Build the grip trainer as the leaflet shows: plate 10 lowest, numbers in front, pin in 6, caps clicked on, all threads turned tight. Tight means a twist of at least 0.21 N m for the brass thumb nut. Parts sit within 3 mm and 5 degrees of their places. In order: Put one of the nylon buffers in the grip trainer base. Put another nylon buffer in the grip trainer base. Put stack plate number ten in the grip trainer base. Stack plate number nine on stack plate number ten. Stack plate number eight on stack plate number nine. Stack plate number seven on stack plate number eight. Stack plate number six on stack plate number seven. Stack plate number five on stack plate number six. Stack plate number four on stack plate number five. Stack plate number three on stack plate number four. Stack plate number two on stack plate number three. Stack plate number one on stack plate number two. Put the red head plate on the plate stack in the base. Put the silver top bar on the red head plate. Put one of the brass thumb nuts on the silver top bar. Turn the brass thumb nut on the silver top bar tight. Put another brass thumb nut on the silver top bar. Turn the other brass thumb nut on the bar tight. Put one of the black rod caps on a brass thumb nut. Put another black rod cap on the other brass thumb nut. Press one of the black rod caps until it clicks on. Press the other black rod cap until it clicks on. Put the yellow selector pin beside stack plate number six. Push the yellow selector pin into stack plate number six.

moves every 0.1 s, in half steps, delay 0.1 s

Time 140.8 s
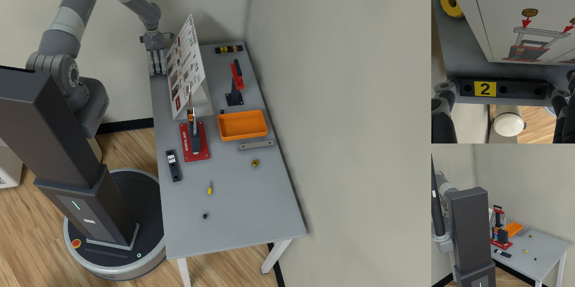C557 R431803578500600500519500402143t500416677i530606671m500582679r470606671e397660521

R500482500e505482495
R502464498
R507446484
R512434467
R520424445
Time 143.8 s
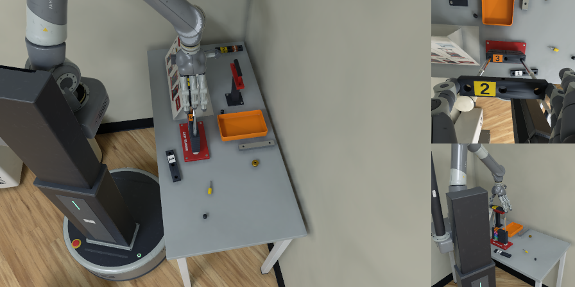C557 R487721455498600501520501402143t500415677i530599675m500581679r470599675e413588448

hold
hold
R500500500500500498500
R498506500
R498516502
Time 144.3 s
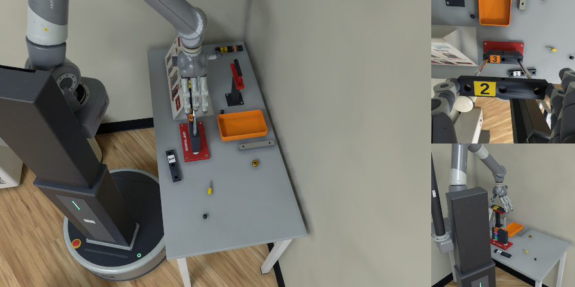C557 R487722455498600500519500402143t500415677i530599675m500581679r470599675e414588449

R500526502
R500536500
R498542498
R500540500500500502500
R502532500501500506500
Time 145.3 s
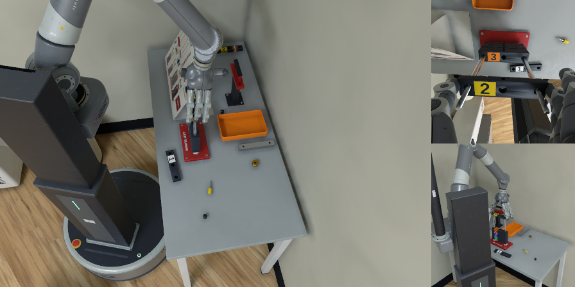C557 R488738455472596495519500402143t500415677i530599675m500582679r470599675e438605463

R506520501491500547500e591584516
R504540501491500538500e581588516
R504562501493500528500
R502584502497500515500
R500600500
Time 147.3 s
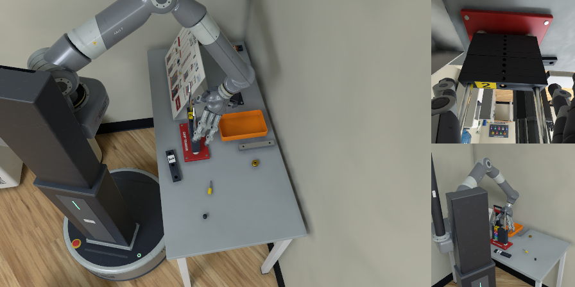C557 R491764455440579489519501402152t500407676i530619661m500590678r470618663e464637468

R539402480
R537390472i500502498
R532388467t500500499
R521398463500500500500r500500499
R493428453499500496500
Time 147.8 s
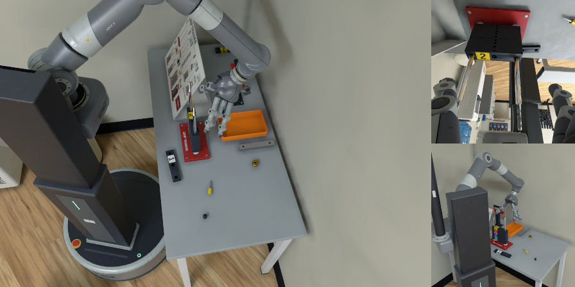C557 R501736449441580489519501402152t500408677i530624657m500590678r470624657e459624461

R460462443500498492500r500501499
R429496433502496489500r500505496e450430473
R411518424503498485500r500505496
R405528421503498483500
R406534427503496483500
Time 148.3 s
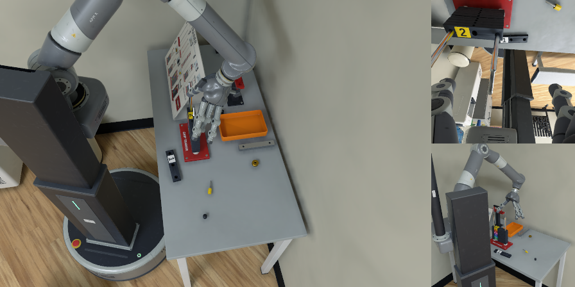C557 R485732431450586490521501402152t500407676i530624657m500590678r470625657e445606453

R421552442504496479500
R441572461505496476500
R464592483505496473500
R482608500504496469500
R489606506506496470500
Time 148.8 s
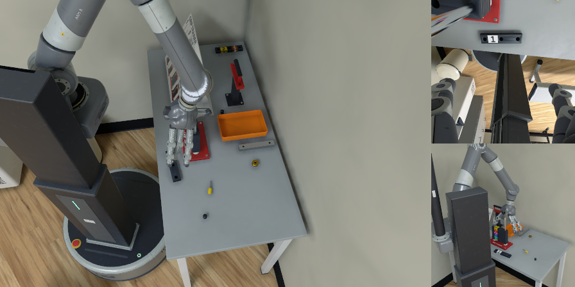C557 R469752420471595494525501403152t500407676i530624657m500590678r470624658e444603448

R493598505507494472500
R495588505507496474500
R497570505506498478500
R497556505505498483500
R497552505505498483500
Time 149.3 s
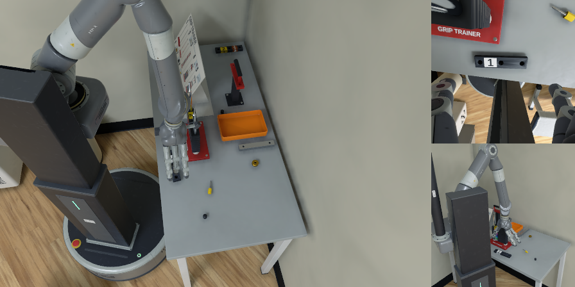C557 R467777421492600498528500404152t500407676i530624657m500590678r470624658e457612433

R497552505505498485500
R501550504505498485500
R501544506505498487500
R501526504504500491500
hold
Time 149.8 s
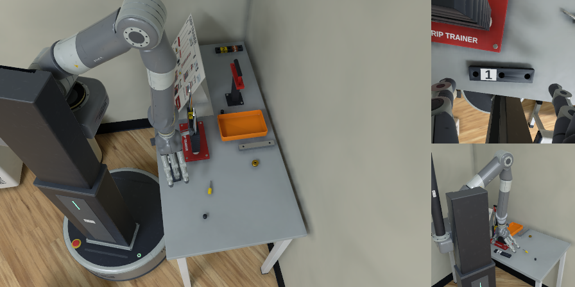C557 R466790422504600501530500405152t500407676i530624657m500590678r470624658e464623408

hold
R500500502
R500502500
R500512500
R500524500
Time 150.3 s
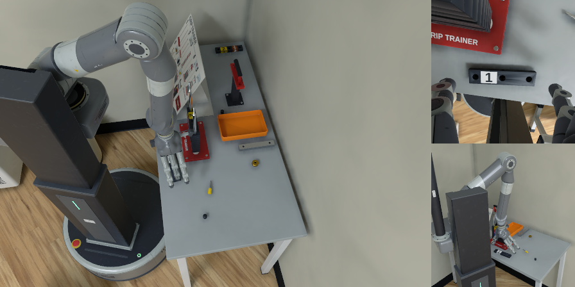C557 R466791422505600502530500405152t500407676i530624657m500590678r470624658e465625406

R502538502500498500500
R502546502
R500544502
R500534500
R498522500
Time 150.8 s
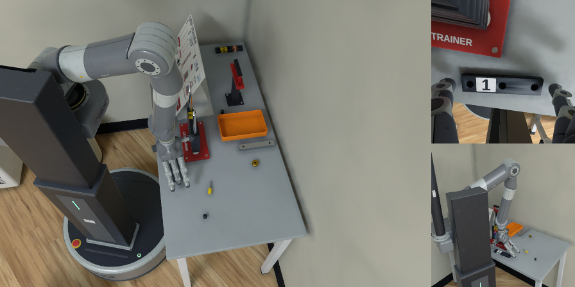C557 R467801422505600502531500405152t500407676i530624657m500590678r470624658e471636403

R500512500
R500506500
hold
hold
Rt500504500m500497500r500501499
Rt500513500m500488500
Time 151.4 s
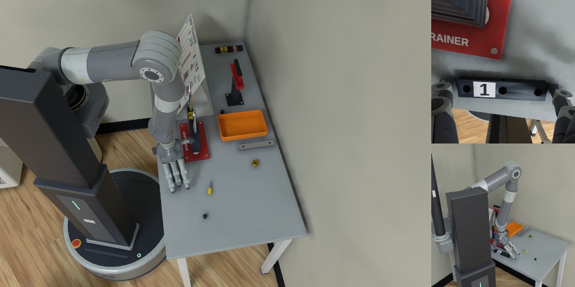C557 R466804422505600502531500405152t500408675i530624657m500590678r470623658e472638402

hold
Rt500512504i500498502m500481505r500500499
Rt500523507i500493506m500462507r500497502
Rt500536507m500442504r500494505
Ri500492506r500493505
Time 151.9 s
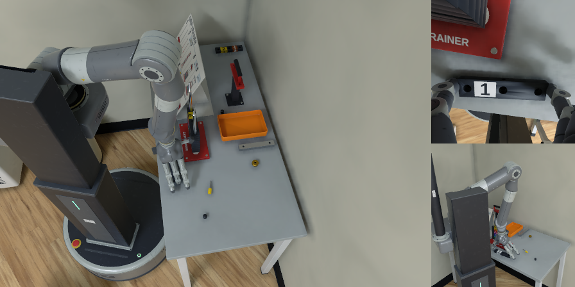C557 R467803422505600501531500405144t500415677i530619661m500582679r470616664e472638402

Rt500537504i500492506m500443501r500495504
Ri500492506r500496503
Ri500492505r500499501
Ri500492505
Ri500492505r500499501
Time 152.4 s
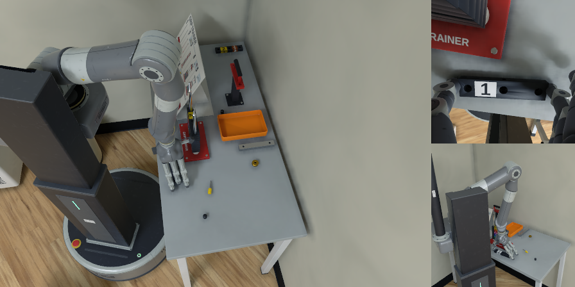C557 R466803422505600501531500405143t500416677i530608670m500583679r470609670e472638402

R500500500i500492505
R500496500i500492504
R500482500
R502464498
R509446492i500496501
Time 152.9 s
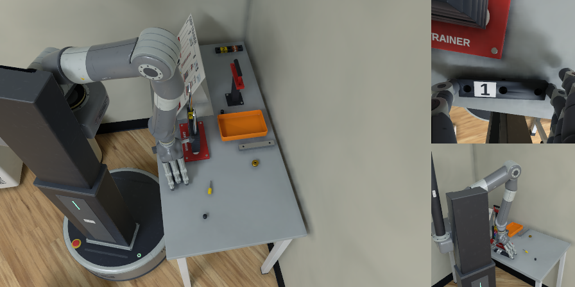C557 R467800422505600502531500405143t500416676i530598675m500582679r470607671e470634403

R518428486500502500500
R530410478
R541398469
R548394464500502502500
R550392464
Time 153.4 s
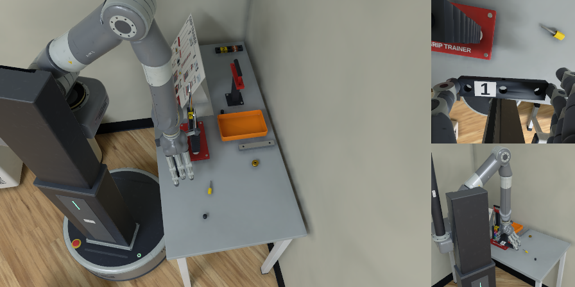C557 R476775415505600502529500404143t500416677i530594676m500582679r470606671e454609416

R550390465
R545390473498502500500e429446553
R531392492e425450546
R515394515498502500500e419454543
R497396545498504500500e405454537
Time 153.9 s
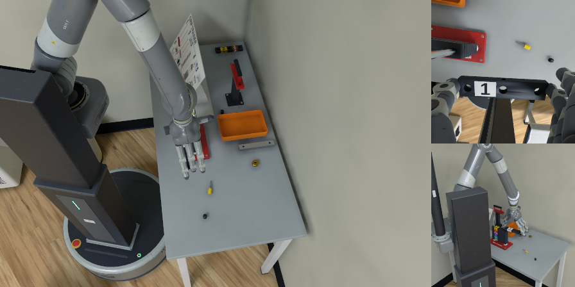C557 R485746412505600502527501404143t500416677i530594676m500582679r470606671e433593430

R484398564e395458525
R480402573498502502500e393464507
R480406575500502502500
R492426581500504502500
R504452591500504502500
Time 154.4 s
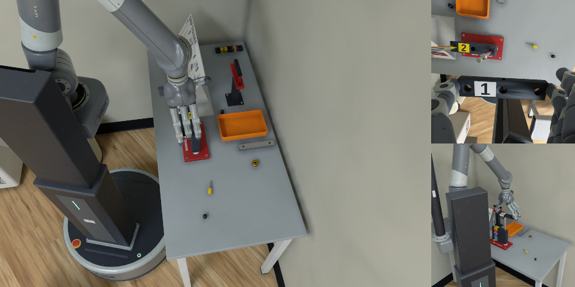C557 R481721431505600501524500403143t500416677i530594676m500582679r470606671e406584432

R520484598498506502500
R528506598498506502500
R524512579500504502500
R516508552
R509502523502502500500
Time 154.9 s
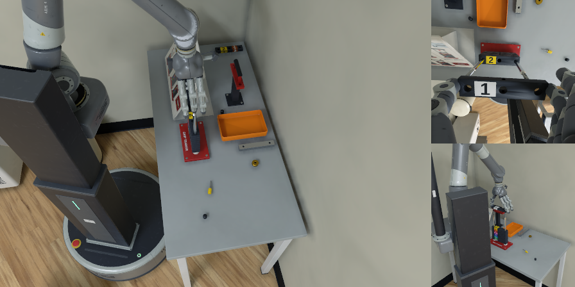C557 R486721454503600500520499402143t500416677i530594676m500582679r470606671e411586440

R503498505
R500498500
hold
hold
R500500500
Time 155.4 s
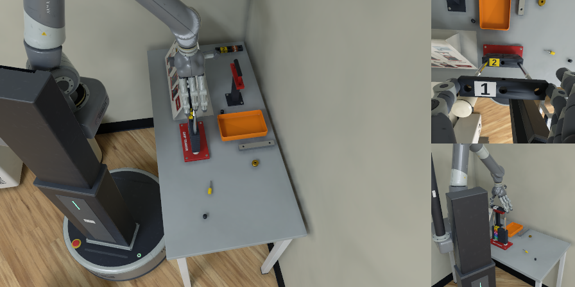C557 R487721455503600500519500402143t500416677i530594676m500582679r470606671e412586441

R500506502502498500500
R500514502
R500522500
R500532500
R500540500
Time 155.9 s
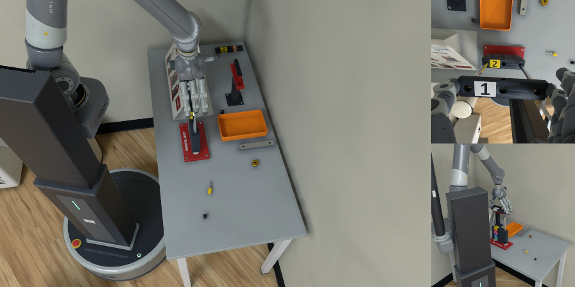C557 R487727455503600501520501402143t500416677i530594676m500582679r470606671e416588443

R500542500
R500538498498500502500
R500528500496500513500
R504518501495500527500
R509514502493500538500
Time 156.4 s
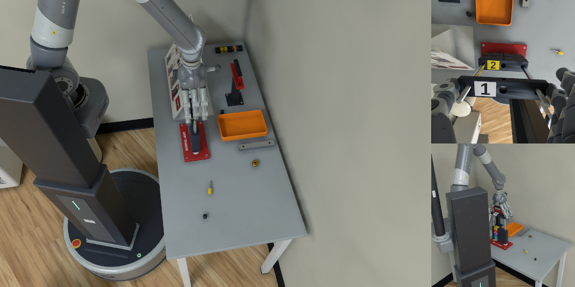C557 R487736455493600499520500402143t500416677i530594676m500582679r470606671e427594449

R507514503491500545500
R506514501489500549500
R506518501491500549500e594578522
R506526501493500544500e591584516
R506538501492500540500e583590518
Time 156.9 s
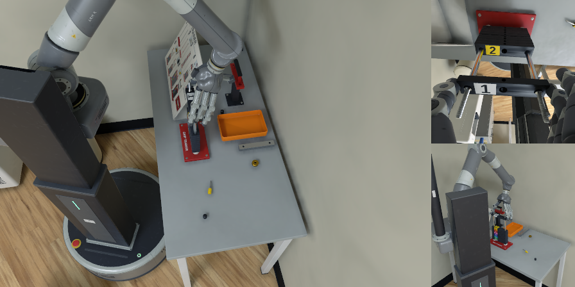C557 R488741455451587491520501402143t500416677i530594676m500582679r470606671e451612457

R505566503495500525500e571588516
R502592502498500513500e556580513
R502590500e543568512
R500576500e530552508
R500548500e517530505
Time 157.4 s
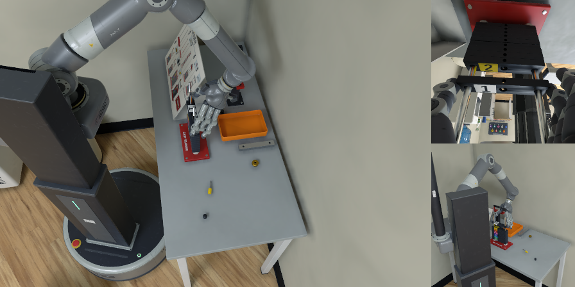C557 R488762455440579488520501402143t500416677i530594676m500582679r470606671e465633461

R500524500500500498500t500529505m500454504r500501499e507514503
R500508500t500511503m500483504
R500502500t500499500m500501500r500501500
Rt500498500m500502500
R500500500t500497500m500503500
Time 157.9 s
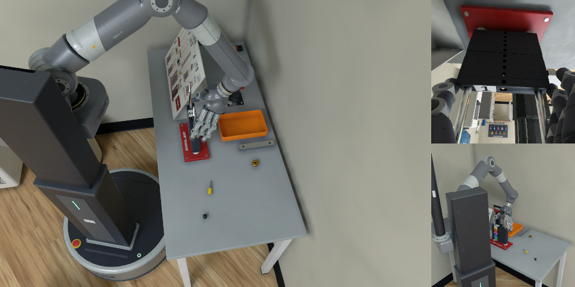C557 R488765455440579488520500402148t500414676i530594676m500585678r470605672e466635461

Rt500497501m500503501
R500500500t500493500i500513494m500504501r500509494
Rt500495500i500520489m500503500r500513491
Ri500517490
Rt500501500i500506496r500503497
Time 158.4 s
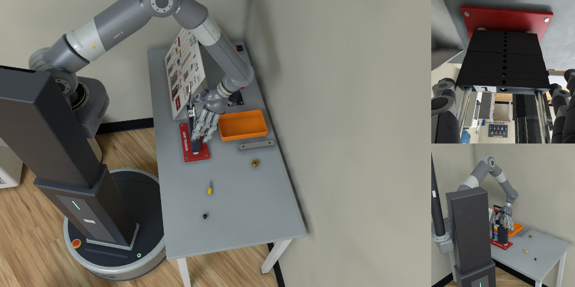C557 R488766456440579488520500402152t500406676i530610667m500590679r470616664e466635461

Ri500493504r500492505
Ri500484509r500481511
Ri500481511r500484509
hold
Ri500492504
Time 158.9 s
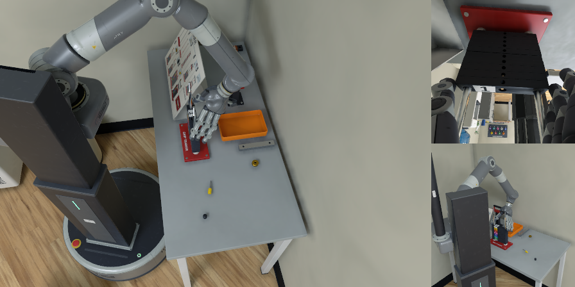C557 R489765455440579488521501402152t500408676i530594677m500590679r470596677e466635461

Rr500500499
Rr500500498
Rr500500497
R499498504r500502496
R504494501r500498499
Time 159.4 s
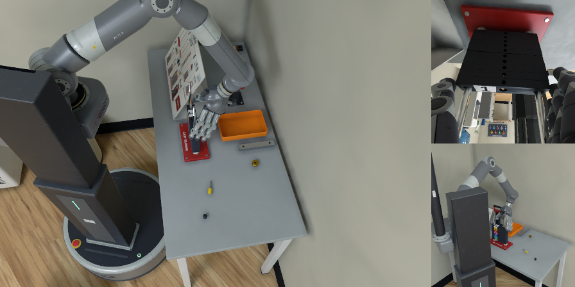C557 R489765456440579488520501402152t500408676i530591678m500590679r470593676e466635461

R508488500r500497502
R513486504
R520484508500498500500
R527482511500496498500t500503500i500497500m500497500r500495501
R533480514502494498500t500511500i500488500m500489500r500487500
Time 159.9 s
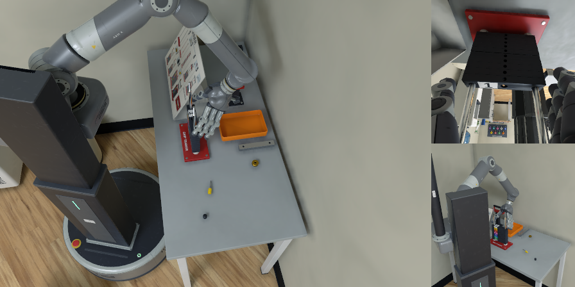C557 R493761457441580487522500402152t500408676i530590678m500589679r470590678e466635461

R540480516501490496500t500511500
R545484520501488496500t500510499i500489499m500490499r500490499
R548486525501488496500t500508499i500490499m500491499r500489499
R552486526501486494500t500507499i500489500m500490499r500488500
R553488528503486493500t500506500i500488500m500489500r500488500
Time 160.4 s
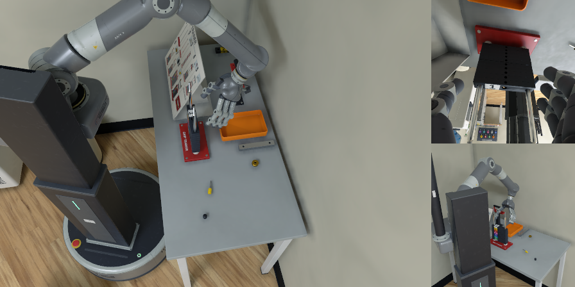C557 R506757463447583482533500405125t500423676i530571678m500572678r470570678e467638464

R551488531503484493500t500507500i500487500m500488500r500487500
R547488531503482493500t500508500i500488500m500488500r500488500
R542484536504480491500t500509500i500488500m500488500r500488500
R535482540504476491500t500509499i500488500m500488500r500488500
R529480543506472489500t500510499i500488500m500488500r500488500
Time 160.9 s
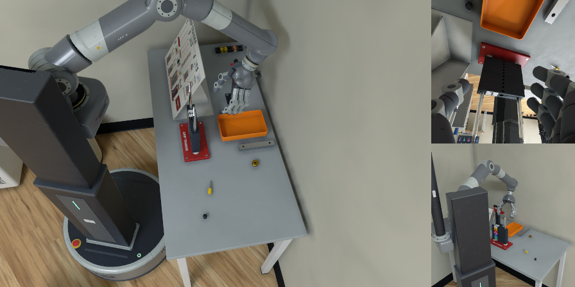C557 R519753472456587476550500413097t500434676i530553678m500554678r470552678e467643468

R524480548508470488500t500510500i500488500m500488500r500488500
R516478552508468488500t500511500i500488500m500488500r500488500
R513476553510464488500t500511500i500488500m500488500r500488500
R511474555510464490500t500511500i500488500m500488500r500488500
R509474555512464489500t500512500i500488500m500488500r500488500e479468506
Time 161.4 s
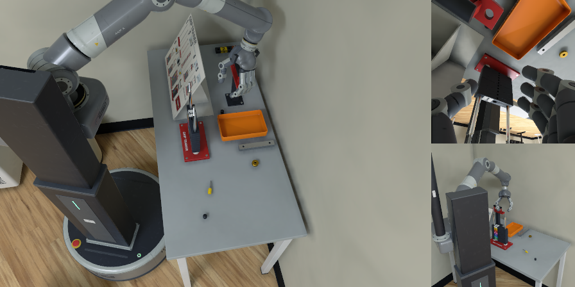C557 R524747487474593472575501434065t500448676i530535678m500537678r470535678e461637473

R509476555514462489500t500512500i500494500m500489500r500495500
R509476553513462491500t500512500i500495500m500495500r500495500
R509478553513464491500t500512500i500496500m500496500r500497500
R511482553515464493500t500512500i500497500
R511486547517462495500t500504500i500499500m500499500r500499500
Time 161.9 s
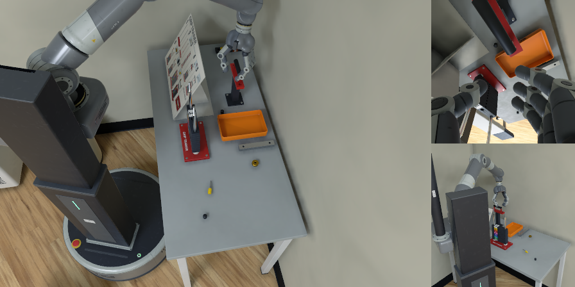C557 R527741502491597478594500465039t500464676i530526678m500527678r470526678e456630474

R511490545517462495500t500506498i500496499m500495499r500496499
R510496541516462497500t500503500i500499500m500499500r500499500
R510500539516462497500t500505500
R511502535516464499500r500501501
R508502529514470499500t500506498i500497499m500498499r500497499
